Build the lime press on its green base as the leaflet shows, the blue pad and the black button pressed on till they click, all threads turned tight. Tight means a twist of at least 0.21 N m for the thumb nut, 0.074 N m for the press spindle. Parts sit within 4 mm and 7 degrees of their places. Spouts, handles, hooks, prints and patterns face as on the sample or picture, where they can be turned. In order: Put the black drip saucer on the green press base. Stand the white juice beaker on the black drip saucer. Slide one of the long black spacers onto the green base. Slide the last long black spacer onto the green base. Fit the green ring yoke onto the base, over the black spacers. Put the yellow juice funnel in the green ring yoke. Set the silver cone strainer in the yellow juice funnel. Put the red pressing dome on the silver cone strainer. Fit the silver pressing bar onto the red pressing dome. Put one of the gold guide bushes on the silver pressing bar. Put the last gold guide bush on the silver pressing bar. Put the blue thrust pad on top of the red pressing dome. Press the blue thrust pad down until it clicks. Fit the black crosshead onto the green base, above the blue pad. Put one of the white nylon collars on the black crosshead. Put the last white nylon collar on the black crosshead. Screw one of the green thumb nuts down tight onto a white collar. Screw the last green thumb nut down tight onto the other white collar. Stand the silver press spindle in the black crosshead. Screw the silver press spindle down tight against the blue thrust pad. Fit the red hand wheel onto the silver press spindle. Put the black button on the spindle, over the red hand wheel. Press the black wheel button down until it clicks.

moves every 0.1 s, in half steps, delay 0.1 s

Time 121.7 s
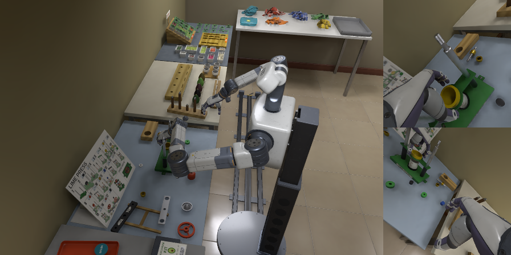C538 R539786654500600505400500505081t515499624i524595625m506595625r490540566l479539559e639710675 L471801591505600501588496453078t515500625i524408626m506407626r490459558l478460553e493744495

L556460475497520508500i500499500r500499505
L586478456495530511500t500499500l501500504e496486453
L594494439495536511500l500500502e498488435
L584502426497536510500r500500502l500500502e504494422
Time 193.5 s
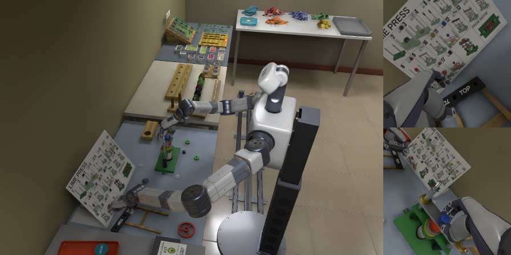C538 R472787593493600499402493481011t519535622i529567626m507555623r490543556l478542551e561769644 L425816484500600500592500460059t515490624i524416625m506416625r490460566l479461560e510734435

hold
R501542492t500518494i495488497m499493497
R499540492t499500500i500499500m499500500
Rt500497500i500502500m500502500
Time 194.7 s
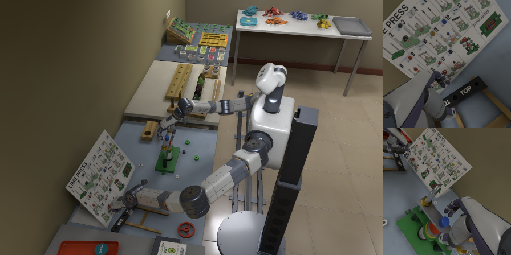C538 R471786592496600497402496480049t514514625i524579625m506576625r490541562l479539556e560768644 L423817484500600500592500460059t515490624i524416625m506416625r490460566l479461560e510734434

R504480499484500530500t501508499i500497500r500500502
R500486498487500525500r500500501l501500502
R500490498492500519500t500503500
R500494500
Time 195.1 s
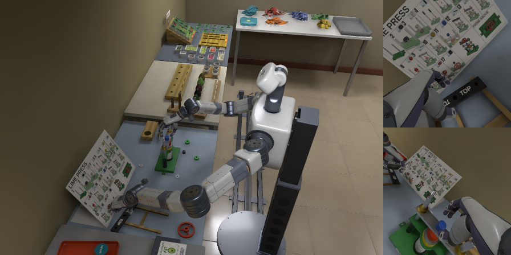C538 R471781591475596486405473482038t515520624i524573625m506573625r490540566l479539558e568773646 L424816484500600500592500460059t515490624i524416625m506416625r490460566l479461560e510734435

R502498500498500504500l500500501
R500500500
hold
hold
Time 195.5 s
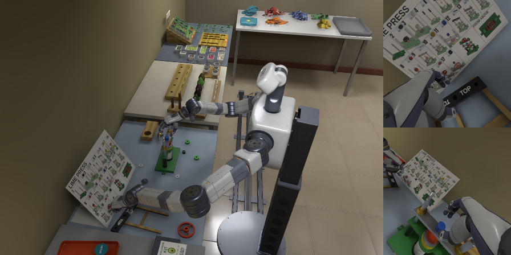C538 R471780591472595485406470483038t515520625i524573625m506573625r490540566l479539559e570774647 L424816484500600500592500460059t515490624i524416625m506416625r490460566l479461560e510734435

hold
Rt504502500i500504500m500501500
Rt528514498i501520500m500514503r500499505l500500502
Rt548536486i502542493m500536502r498509535l500499513
Rt548555469i503558478m499559492r494551554l493522540
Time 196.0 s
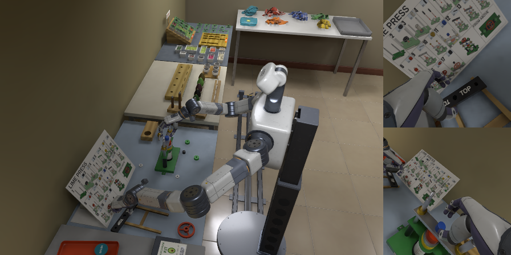C538 R471780591472595485406470483039t523523625i524579626m507576626r490540567l479539560e570774647 L424816484500600500592500460059t515490624i524416625m506416625r490460566l479461560e510734435

Rt522563456i501544478m498563476r493595532l482564537
Rt495552461i500525482m498542476r494589501l479578514
Rt486530478i500508492m499519484r498556478l486560489
Rt493509493i499499501m499504496l496524486
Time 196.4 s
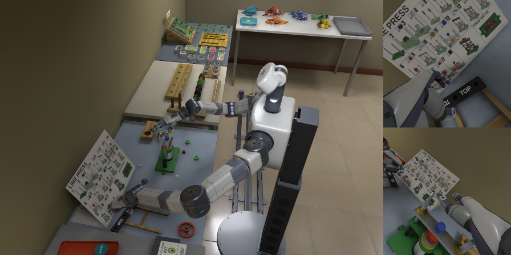C538 R471780591472595485406470483036t569591583i526637604m505647609r483623615l463594604e570774647 L424816484500600500592500460059t515490624i524416625m506416625r490460566l479461560e510734435

Rt496493507i494478517m499480514r500498501l500505496
Rt493478513i490445527m499432520r502457519l503479512
Rt481465512i493422520m501401488r506412503l511442510
Rt470456501i497433506m502420458r507412465l517425480
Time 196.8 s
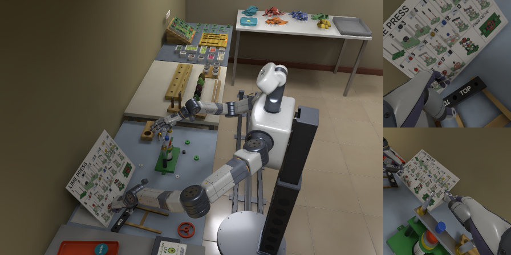C538 R471780591472595485406470483012t557594583i520617619m504625621r483629610l460614594e570774647 L424816484500600500592500460059t515490624i524416625m506416625r490460566l479461560e510734435

Rt472465494m503460452r505444450l514445461
Rt480476493l510479461
Rt491492495i500497499r501498488
Rt495497496r500500494
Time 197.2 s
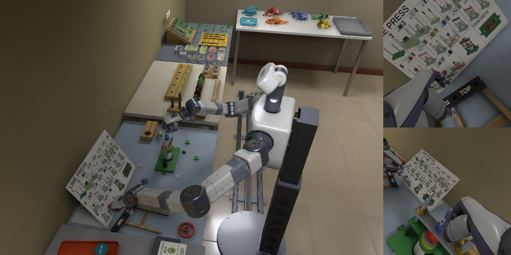C538 R471780591472595485406470483000t529549585i517548625m506544577r490540572l477539567e570774647 L424816484500600500592500460059t515490624i524416625m506416625r490460566l479461560e510734435

R500502502500500502500t499499498i500499500m500500499l500500498
R501504504501500504500t499499498
R503504504501500506500
Rt498500498
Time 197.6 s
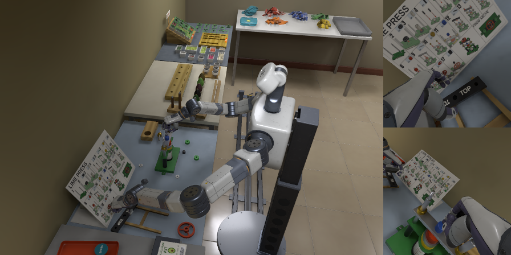C538 R471780591471594485407468483000t523544582i517548625m506543575r490540567l478539560e571774647 L424816484500600500592500460059t515490624i524416625m506416625r490460566l479461560e510734435

R500500502
hold
hold
R500504500
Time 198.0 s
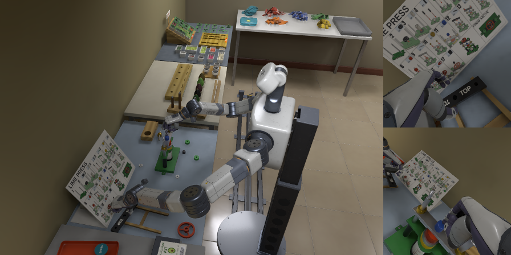C538 R471781592469594485407467483000t521544580i517548625m506543574r490540567l478539560e572775647 L424816484500600500592500460059t515490624i524416625m506416625r490460566l479461560e510734435

R500510500
R500514500
R500514500
R500516500
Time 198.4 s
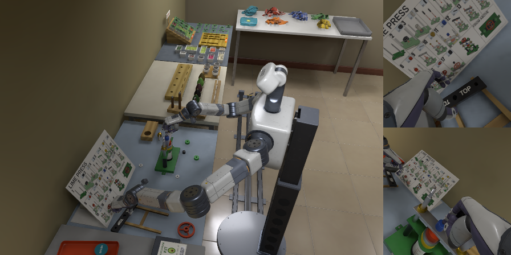C538 R471782592469594485407466483000t521544580i517548625m506543574r490540567l478539560e573775647 L424816484500600500592500460059t515490624i524416625m506416625r490460566l479461560e510734435

R500522500
R500528500i500499500
R500532500
R500538500
